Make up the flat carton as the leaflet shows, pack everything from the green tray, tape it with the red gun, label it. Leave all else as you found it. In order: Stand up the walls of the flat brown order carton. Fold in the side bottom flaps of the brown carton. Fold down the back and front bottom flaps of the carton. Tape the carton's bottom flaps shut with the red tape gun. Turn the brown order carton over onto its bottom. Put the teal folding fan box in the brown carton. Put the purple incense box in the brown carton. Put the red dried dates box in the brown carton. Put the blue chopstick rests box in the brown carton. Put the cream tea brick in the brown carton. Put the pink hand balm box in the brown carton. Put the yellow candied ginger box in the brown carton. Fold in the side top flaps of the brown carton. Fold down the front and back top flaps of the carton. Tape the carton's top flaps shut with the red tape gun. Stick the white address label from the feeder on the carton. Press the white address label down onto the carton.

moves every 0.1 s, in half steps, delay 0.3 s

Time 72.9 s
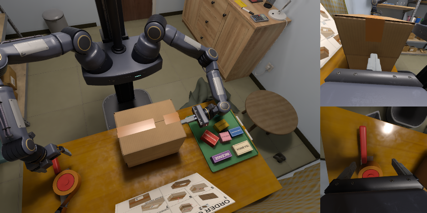C558 R398710300512599506578486562108e361616360 L539701348407520471470500595000e581672441

R549482523503476474500
R549482521501478474500
R547482522501478472500
R547482522500478470500
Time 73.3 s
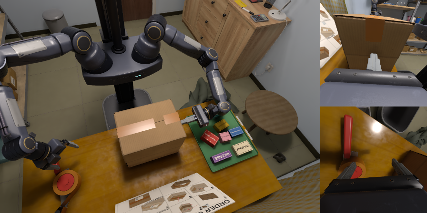C558 R410706306531594516557469576108e358621361 L539701348407521471470500595000e580672441

R545484520498478470500
R543486518497480472500
R543488518494480470500e490542501
R543490518494482470500e492548498
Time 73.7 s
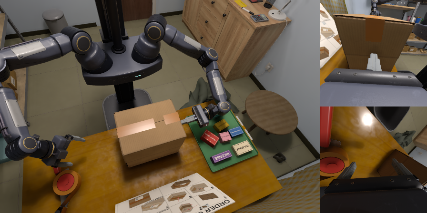C558 R421702310547585522535458584108e356627361 L539701348407521471470500595000e580672441

R541492516492484470500
R539492514490484468500
R539492514490484468500
R537494512490486468500
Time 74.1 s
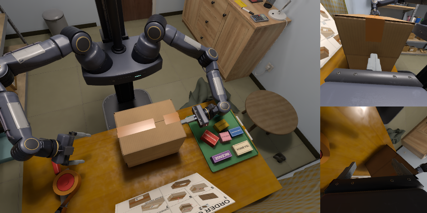C558 R430700314561574527513457589108e354636362 L539701348407521471470500595000e580672441

R535496510488488469500
R532498508488490469500
R530498508488490469500
R528500507486490469500
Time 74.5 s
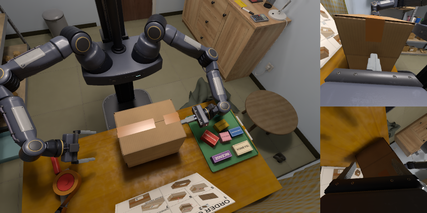C558 R439699316575560530492463593108e353647362 L539701348407521471470500595000e580672441

R526500505484492469500
R526502505484494469500
R524502505484496467500
R524502505484498469500
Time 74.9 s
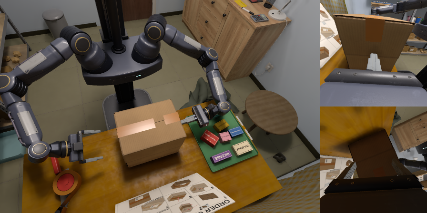C558 R445699317584544531478476595108e354658364 L539701348407521471470500595000e580672441

R539506510487498475500e520556507
R553508513489498483500e526548501
R541506512493498490500
R518502507498500494500
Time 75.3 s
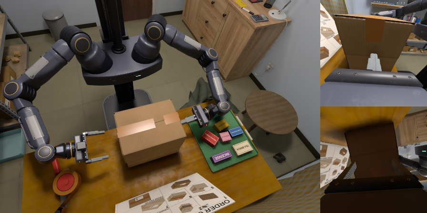C558 R451700318592526529471494596108e356671366 L539701348407521471470500595000e580672441

R506500504
hold
hold
hold
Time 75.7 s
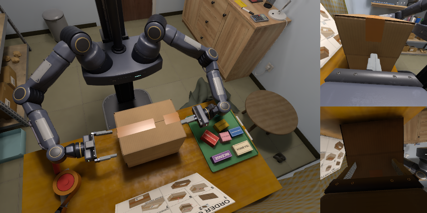C558 R459701320593521529470500595108e359675366 L539701348407521471470500595000e580672441

hold
hold
R498498500
hold
R498498502
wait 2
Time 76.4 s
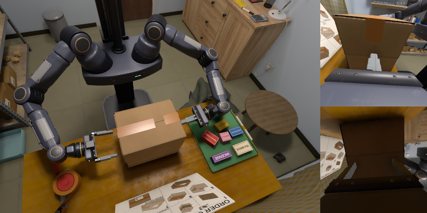C558 R459701320593521529470500596108e359675366 L539701348407521471470500595000e580672441

R476500507505500512460
R457504514511500523460
R461508522516500529460
R475512529518500531460
R480516531518502533468
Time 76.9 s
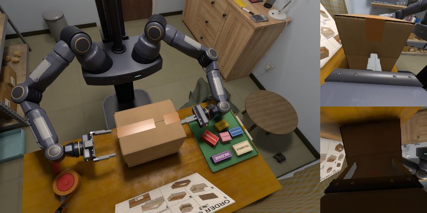C558 R454702321591527530471493595102e356671366 L539701348407520471470500595000e580672441

R475516529516504535500
R471514524516506535500
R469514520514508533500
R465514516512510533500
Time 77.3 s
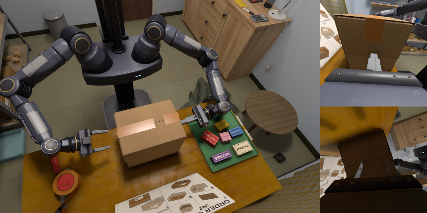C558 R449705326584543533475476594068e352662366 L539701348407520471470500595000e580672441

R463512512512510533500
R460510506510512534500e500448496
R458510500510514534500e502448498
R456510494508514534500e506452496
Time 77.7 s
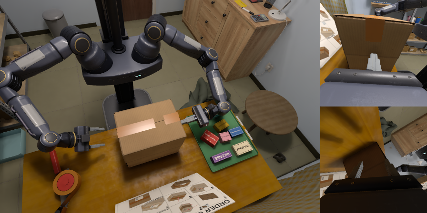C558 R441708330571562533492460591056e349646366 L539701348407520471470500595000e580672441

R453508490506516534500e510446495
R451506487506518532500e512448495
R451504481504520532500e514454495
R449502475502520532500e514460495
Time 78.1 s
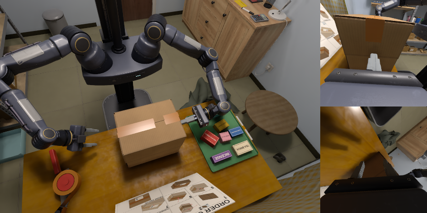C558 R431711329557577530514455588056e350634365 L539701348407521471470500595000e580672441

R448502471502520530500e516462495
R448498467500522530500
R444496463498524530500
R446494461497526528500
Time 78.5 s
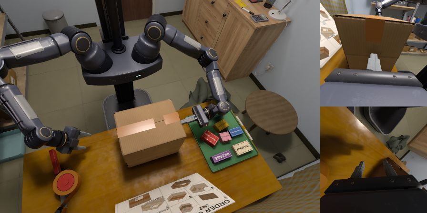C558 R422712324543587525535459584056e352627365 L539701348407521471470500595000e580672441

R444492455495526526500
R445488453493526526500
R445484451491528526500
R445480449491528524500e518484493
